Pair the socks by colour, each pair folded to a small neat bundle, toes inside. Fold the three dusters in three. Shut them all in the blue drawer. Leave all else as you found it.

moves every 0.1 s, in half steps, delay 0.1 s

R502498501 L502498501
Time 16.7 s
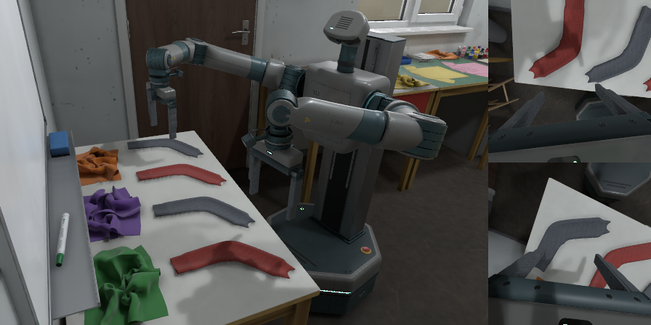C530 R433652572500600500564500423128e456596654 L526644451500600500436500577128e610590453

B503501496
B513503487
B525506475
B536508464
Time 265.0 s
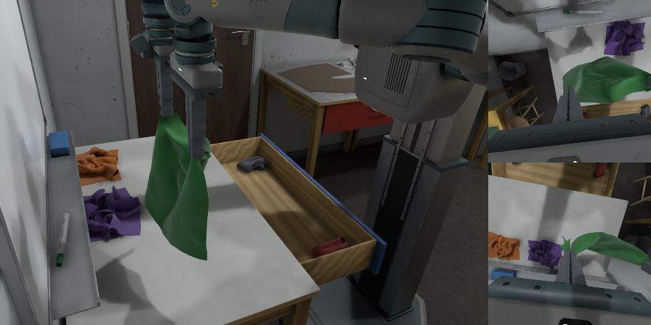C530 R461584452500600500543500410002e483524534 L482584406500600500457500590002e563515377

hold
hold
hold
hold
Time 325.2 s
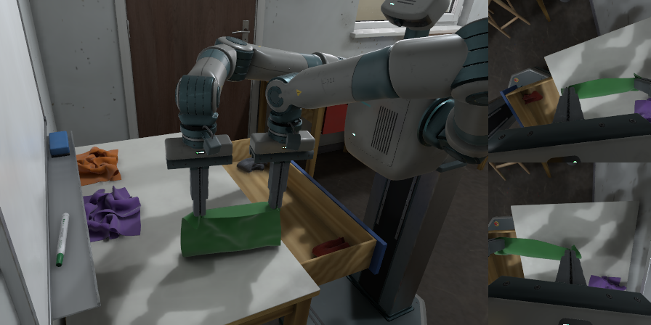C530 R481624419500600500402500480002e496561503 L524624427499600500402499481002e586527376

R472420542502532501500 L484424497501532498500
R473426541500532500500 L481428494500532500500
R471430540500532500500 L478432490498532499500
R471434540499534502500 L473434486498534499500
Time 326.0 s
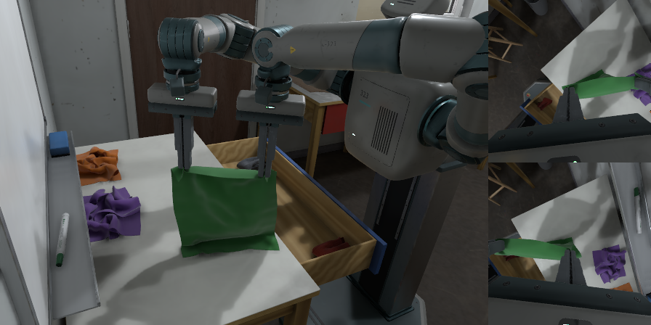C530 R472602431500600500401500517002e496549512 L515602423499600500402499518002e587526377

R471444535502538501500 L458446477500538500500
R472446533502538501500 L456448476498538499500
R473448532502538501500 L454450475498538499500
R474450530499538502500 L452452474497538501500
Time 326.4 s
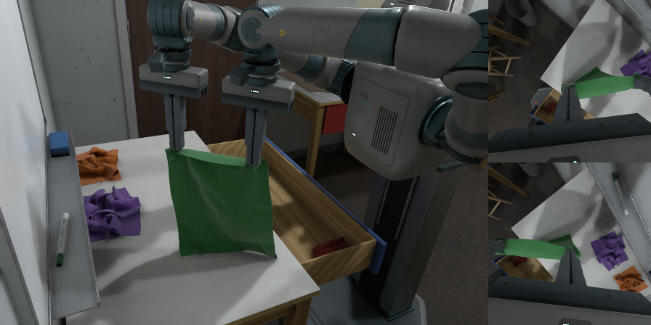C530 R468594435500600500407500537002e497545513 L508594419500600501407499538002e583526379

R474452528499538502500 L450454474497538501500
R475456526499538502500 L450456475497538501500
R476456524500540500500 L446458474498538499500
R475458522502542501500 L441460471498540499500e451512535
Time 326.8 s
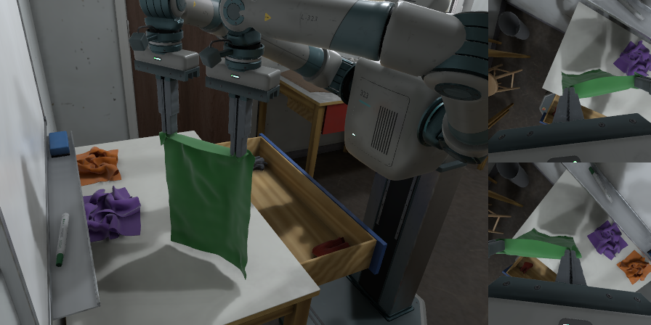C530 R463587439500600499417501556002e498542514 L500587415500600501417499556002e578528382

R474458519502544501500 L432460470498542499500e443514545
R474460519502546501500 L426460469497544501500e435516552
R475460517501546503500 L420460469497546501500e428522562
R475462517499544502500 L419462471497546501500e421524574
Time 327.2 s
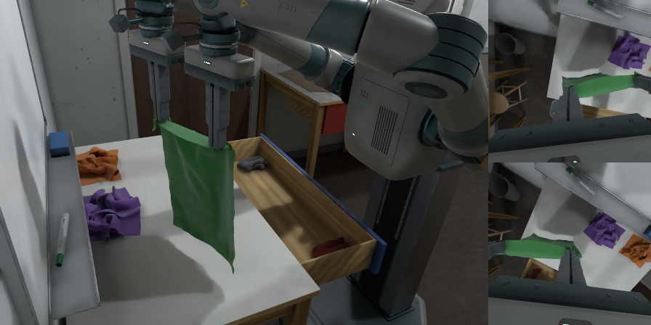C530 R459581442500600500433500574002e501539511 L488580410500600501433499574002e569530389

R476464514499542502500 L421466471497544501500
R479470513500538500500 L428470475497538503500
R484474511502532501500 L441476480497532503500
R490480509502526501500 L455482482497524501500
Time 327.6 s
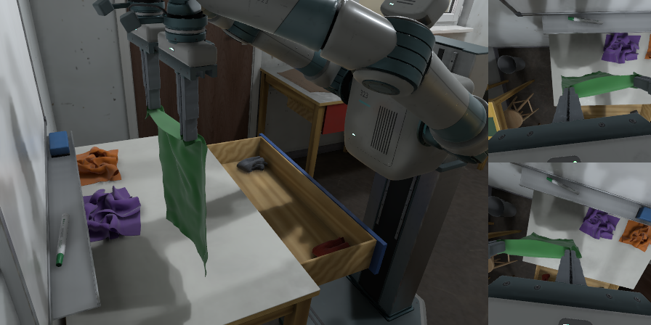C530 R455575443500600500451501587002e505538506 L476575406500600501451499587002e558533401

L474488490497516501500
hold
R504498506
hold
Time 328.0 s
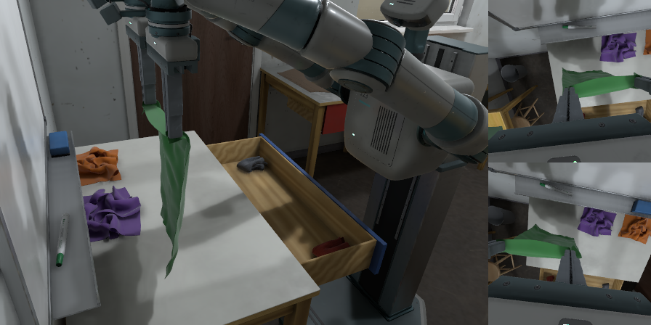C530 R454574443500600500457500590002e508539501 L473574404500600500457500590002e553535407

hold
hold
hold
hold
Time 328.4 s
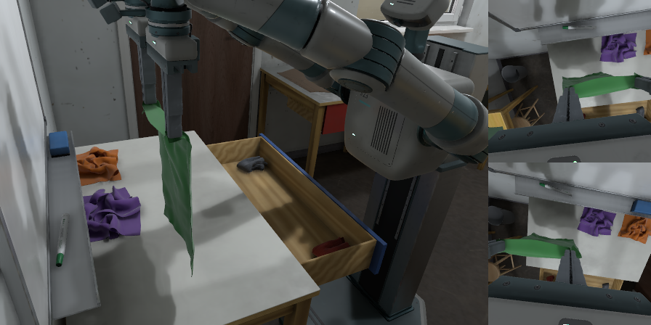C530 R454574443500600500457500590002e508539501 L472574404500600500457500590002e553535407

L506500501
L509500500
hold
hold
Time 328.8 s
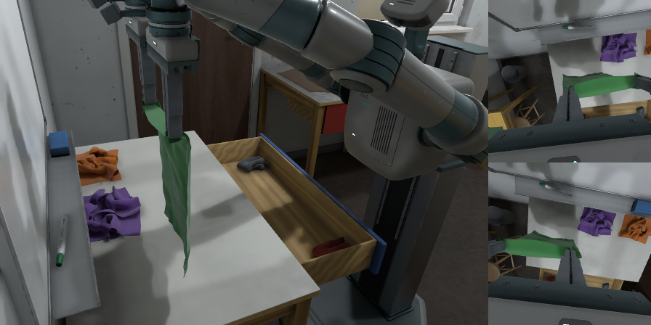C530 R454574443500600500457500590002e508539501 L473574404500600500457500590002e554535406

hold
L504498502500500500500
hold
hold
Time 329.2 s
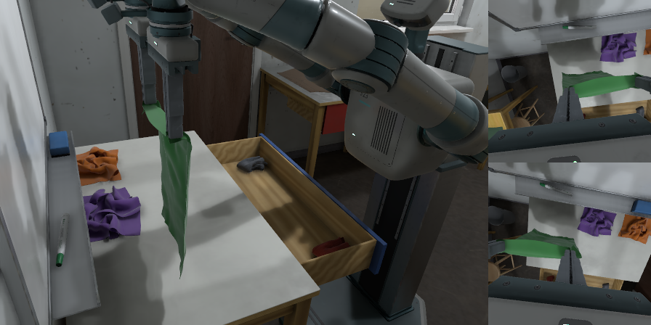C530 R454574443500600500457500590002e508539501 L473574404499600500457499590002e554535406

hold
hold
L505500502
hold
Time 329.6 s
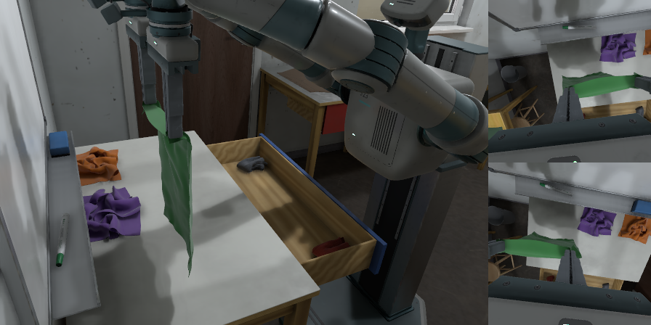C530 R454574443500600500457500590002e508539501 L473574404499600501457499590002e554535406

hold
hold
hold
hold
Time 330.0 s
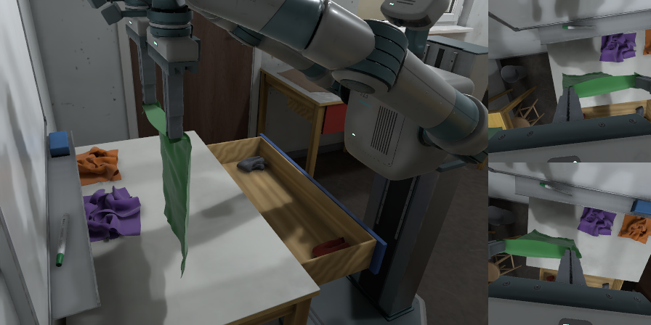C530 R454574443500600500457500590002e508539501 L473574404499600500457499590002e554535406

hold
hold
hold
hold
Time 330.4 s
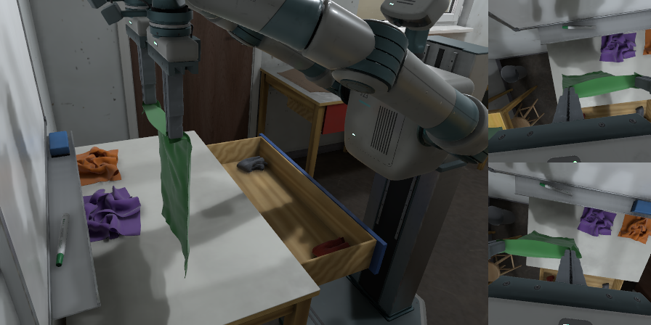C530 R454574443500600500457500590002e508539501 L473574404499600500457499590002e554535406

hold
hold
hold
hold
